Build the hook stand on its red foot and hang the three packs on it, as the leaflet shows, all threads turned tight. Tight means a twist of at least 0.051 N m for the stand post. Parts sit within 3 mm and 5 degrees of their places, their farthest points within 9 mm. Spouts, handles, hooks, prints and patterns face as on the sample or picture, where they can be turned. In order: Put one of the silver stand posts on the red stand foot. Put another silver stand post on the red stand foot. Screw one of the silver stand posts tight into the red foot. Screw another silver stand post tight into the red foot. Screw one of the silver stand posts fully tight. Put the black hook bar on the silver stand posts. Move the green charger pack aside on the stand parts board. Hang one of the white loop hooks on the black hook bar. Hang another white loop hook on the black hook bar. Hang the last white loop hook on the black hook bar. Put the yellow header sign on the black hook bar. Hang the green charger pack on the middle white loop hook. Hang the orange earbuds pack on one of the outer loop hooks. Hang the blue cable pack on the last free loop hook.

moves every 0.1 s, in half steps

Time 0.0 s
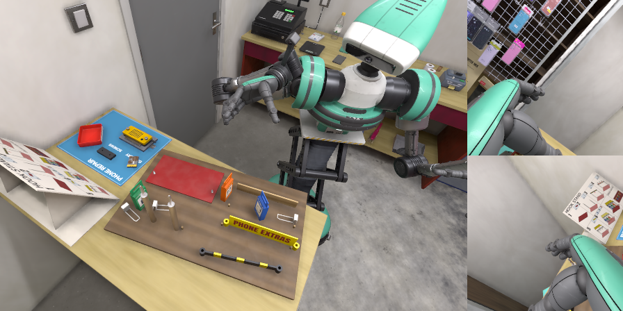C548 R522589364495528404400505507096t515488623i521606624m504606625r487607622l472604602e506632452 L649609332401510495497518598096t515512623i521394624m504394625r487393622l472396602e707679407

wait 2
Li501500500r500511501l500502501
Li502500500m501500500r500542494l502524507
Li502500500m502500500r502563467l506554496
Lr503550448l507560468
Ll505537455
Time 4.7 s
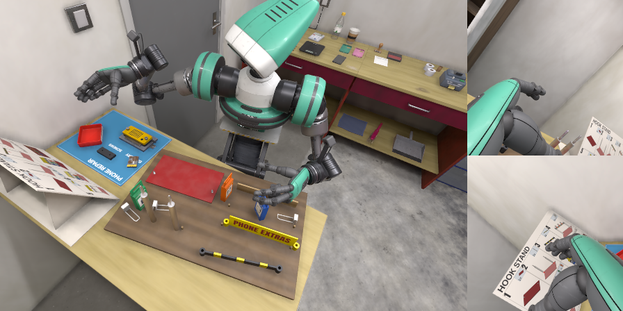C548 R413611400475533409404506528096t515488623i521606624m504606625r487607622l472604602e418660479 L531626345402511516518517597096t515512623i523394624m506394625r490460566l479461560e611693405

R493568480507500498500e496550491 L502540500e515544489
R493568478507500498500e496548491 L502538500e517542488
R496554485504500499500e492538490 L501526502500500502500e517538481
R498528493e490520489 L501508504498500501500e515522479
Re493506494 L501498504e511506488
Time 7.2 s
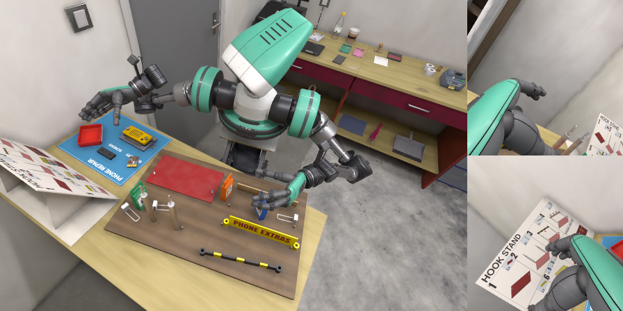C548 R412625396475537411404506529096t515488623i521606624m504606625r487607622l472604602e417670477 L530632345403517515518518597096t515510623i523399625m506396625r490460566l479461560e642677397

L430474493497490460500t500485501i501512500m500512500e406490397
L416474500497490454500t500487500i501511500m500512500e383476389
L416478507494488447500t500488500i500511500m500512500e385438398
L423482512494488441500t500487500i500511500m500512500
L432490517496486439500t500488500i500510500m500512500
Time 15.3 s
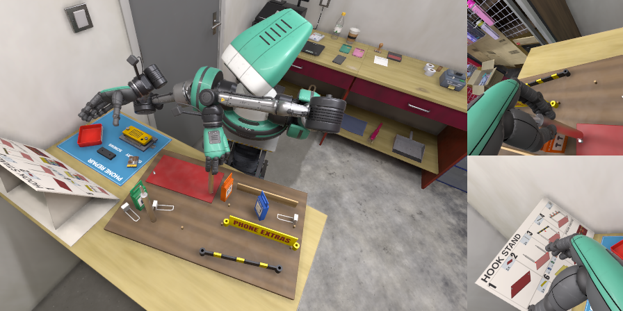C548 R412625395475537411404506529096t515488623i521606624m504606625r487607622l472604602e416671476 L498653373498600498478501597009t516467624i524446625m506439625r490457556l478458551e575598381

L508500510
L508500510
L508500510
L508500510
L504504507
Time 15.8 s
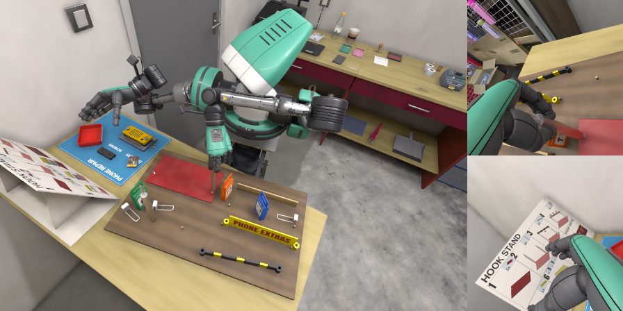C548 R412625395475537411404506529096t515488623i521606624m504606625r487607622l472604602e416671476 L500653375499600498478501597009t516467624i524446625m506439625r490457556l478458551e576598381

L501506504
L500510502t500481493m499513494
L500510500
L500510500
L500508500
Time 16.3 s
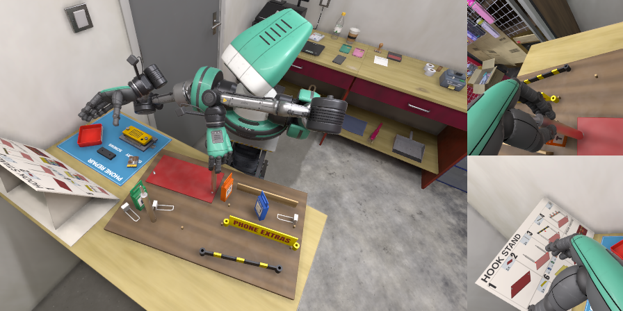C548 R412625395475537411404506529096t515488623i521606624m504606625r487607622l472604602e416671476 L500655376499600498478501597009t516466624i524446625m506439625r490457556l478458551e576598381

L500498500
hold
L500498500
hold
hold
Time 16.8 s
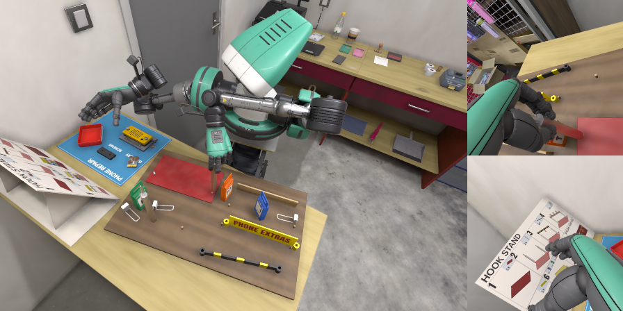C548 R412625395475537411404506529096t515488623i521606624m504606625r487607622l472604602e416671476 L500655376499600499478501597009t516466624i524446625m506439625r490457556l478458551e576599381

hold
L500494500
L500492500
L502492500
hold
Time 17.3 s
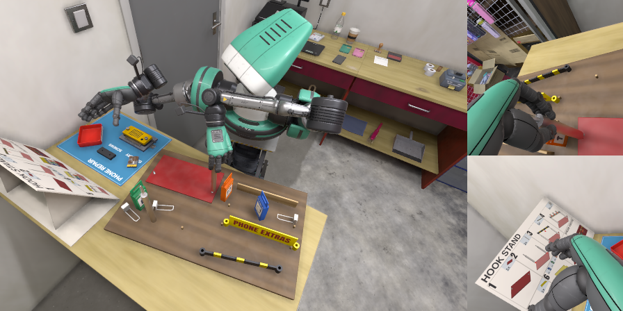C548 R412625395475537411404506529096t515488623i521606624m504606625r487607622l472604602e416671476 L500654376499600499478501597009t516466624i524446625m506439625r490457556l478458551e576598381

Lt499481493i499505498
hold
hold
hold
hold
L498500501
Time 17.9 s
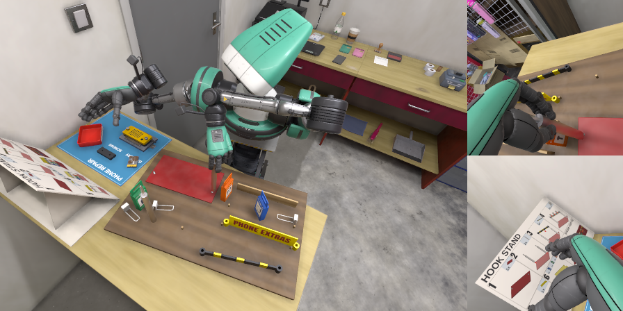C548 R412625395475537411404506529096t515488623i521606624m504606625r487607622l472604602e416671476 L500654376499600499478501597009t515466624i524447625m506439625r490457556l478458551e576598381

hold
hold
Lm500514493
hold
hold
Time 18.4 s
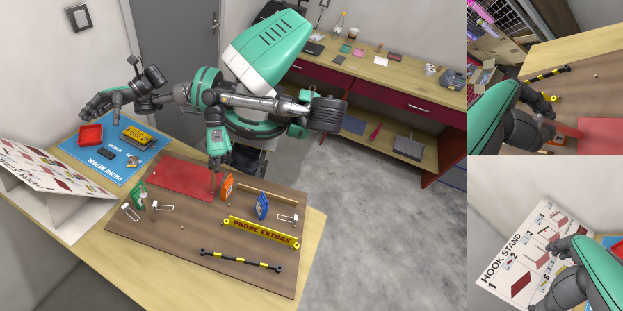C548 R412625395475537411404506529096t515488623i521606624m504606625r487607622l472604602e416671476 L500654376499600499478501597009t515466624i524447625m507439625r490457556l478458551e576598381

L499498498
L497500495
hold
L500502498
L500504500
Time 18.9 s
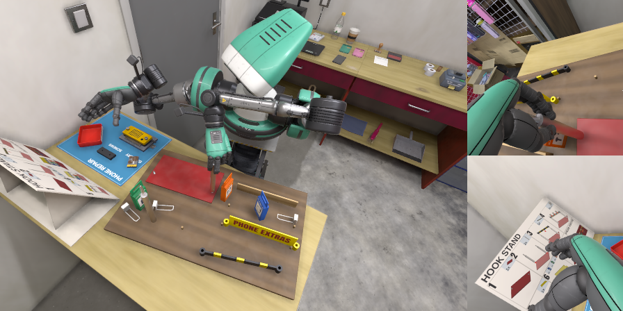C548 R412625395475537411404506529096t515488623i521606624m504606625r487607622l472604602e416671476 L499655375499600499478501597009t515466624i524447625m507439625r490457556l478458551e575599381

L500508500
L498508501
L498508501
L498508500
L500508500
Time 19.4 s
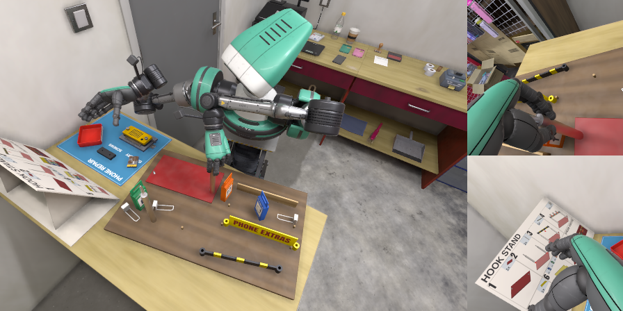C548 R412625395475537411404506529096t515488623i521606624m504606625r487607622l472604602e416671476 L499658375499600499478501598009t515467624i524447625m507439625r490457556l478458551e575600380

L500504500
Li499503499
hold
L500498500
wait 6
Rr500497501
Ri501500500m501500500r500476499l501488505
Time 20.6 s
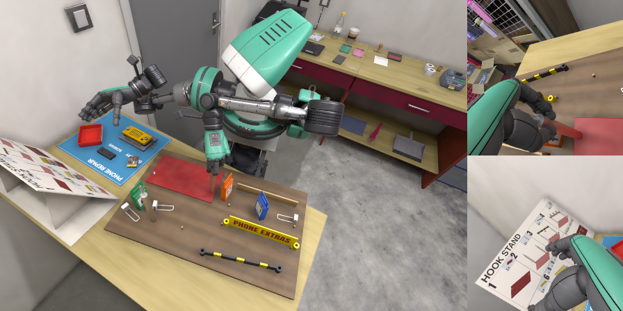C548 R412625395475537411404506529096t515488623i521606624m504606625r487604622l472604602e416671476 L498658376499600499478501597009t515467624i524447625m507439625r490457556l478458551e574600380

Ri502500500m502500500r501442481l504457504
Ri502500500r502441455l507438480
Rr502464451l505451456 Lt501481493m498515492
Rr501490469l503480458
hold
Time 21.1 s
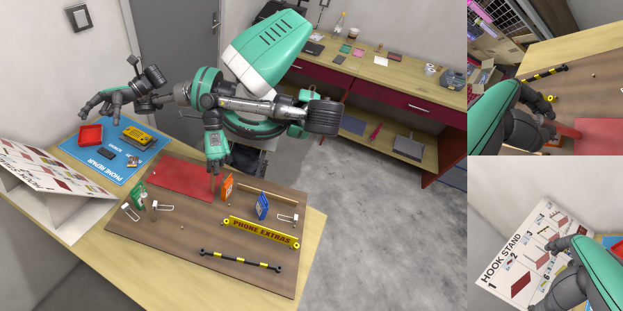C548 R412625395475537411404506529096t515488623i523606624m506606625r489540571l478538565e416671476 L498658375499600499478501597009t515467624i524447625m505439625r490457556l478458551e574600380

Rr501500498l501501494
R505498495502496500500t500504501i500493501m500496500r501501495l500501496
R519498482507486498500t500509501i500488501m500491500e492474508 L502498499
R533496467513472497500t500511501i501486501m500488500l500500498e486454515
R540492454521460497500t500513500i501488500m500488500
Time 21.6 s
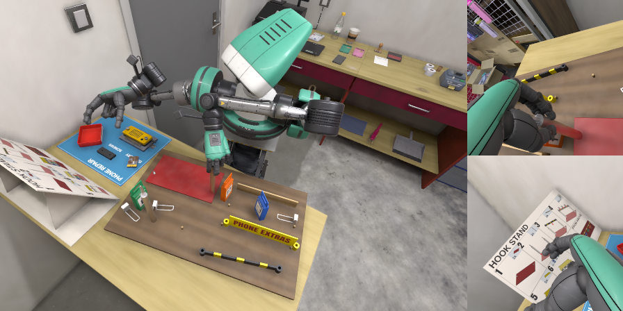C548 R415625392485542411402506519084t515496624i523593626m506598625r490540566l478539560e415666478 L498658375499600499478501598009t515467624i524447625m505440625r490457556l478458551e574600380

R539490448525450498500t500512500i500489500m500488500
R532486446527446500500t500512500i500489500m500488500
R524486450526444502500t500513500i500489500m501488500
R521486456525446506500t500512500i500495500m501488500e494438509
R516488461523450508500t500503500i500495500m500495500
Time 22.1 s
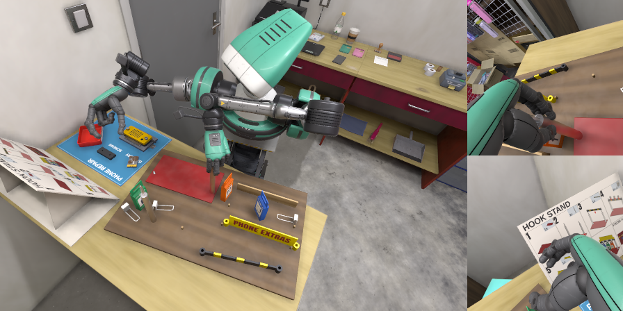C548 R425623379525564427404505472045t515517624i524577626m507577625r490540566l479539559e412650480 L498658375499600499478501598009t515467624i524447625m505440625r490457556l478458551e574600380

R513490464522450510500t500502500m500496500 Lt499481493
R515494463524446512500t500501500
R520500460523444516500t501514498i499493499m500492498r500500498l500500498
R522500462522444518500t500502500i500500499m500499500r499500500l501500500
R523502462520446521500i500502500l500500501
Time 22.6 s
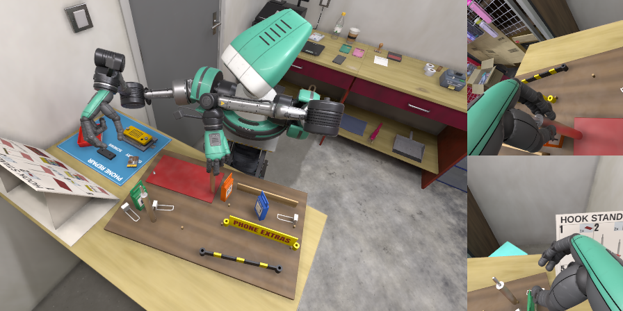C548 R429623371543581460428505431034t516523624i523572625m506572625r490540565l479539559e412650461 L498658375499600499478501598009t515467624i524447625m505440625r490457556l478458551e574600380

R526506461517446523500r500500501l500500501
R531512458515446524500
R534516455512446526500m500501500
R536518453510446527500
R538518454508446529500
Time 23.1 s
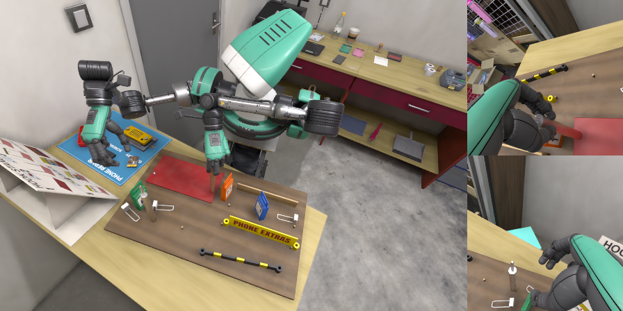C548 R437627361536593490468502405040t515519624i524574625m507574625r490540566l479539560e417648443 L498658375499600499478501598009t515467624i524447625m505440625r490457556l478458551e574600380

R539518456506446528500
R541518456503446530500
R541516456499446529500
R541516458497446528500
R538522462494450525500
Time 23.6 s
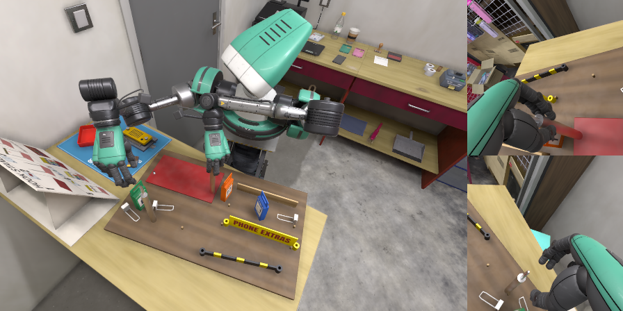C548 R446632350512599503516502401040t515519624i524574625m507575625r490540566l479539560e424645429 L498658375499600499478501598009t515467624i524447625m505440625r490457556l478458551e574600380

R535528467492456523500
R524530479494466517500
R513526489495478511500
R505516497497488505500
hold
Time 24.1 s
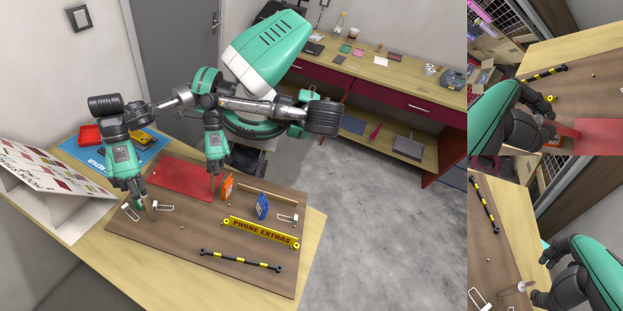C548 R450638346500600500537500407040t515519624i524574625m507575625r490540566l479539560e426647426 L498658375499600499478501598009t515467624i524447625m505440625r490457556l478458551e574600380

hold
hold
hold
R499514506500502500500
R498530510
R498542510500502500500
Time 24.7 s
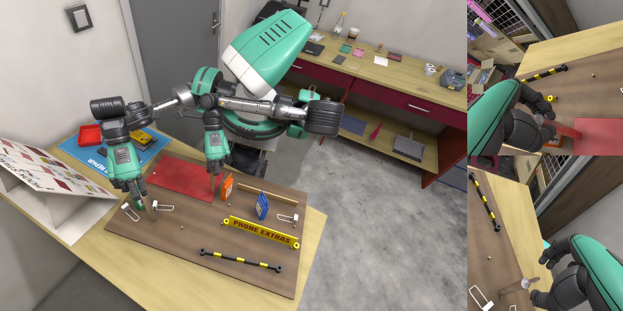C548 R449642347500600500537500407040t515519624i524574625m507575625r490540566l479539560e425650428 L498658375499600499478501598009t515467624i524447625m505440625r490457556l478458551e574600380

R501546506e486524525
R501550502
R502550500
R500550500
R500548500
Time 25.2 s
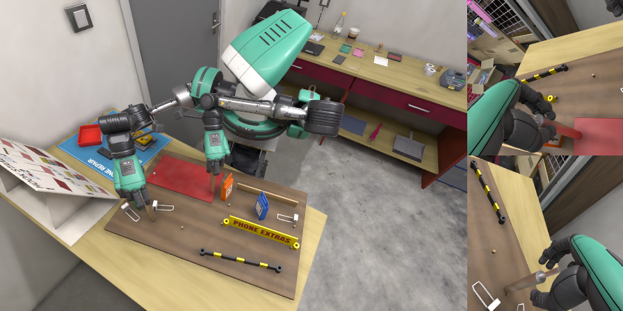C548 R449655348500600500536500407040t515519624i524574625m507575625r490540566l479539560e422656434 L498658375499600499478501598009t515467624i524447625m505440625r490457556l478458551e574600380

R500540500
R502530500
R502516500
R502506500
Lt498481493
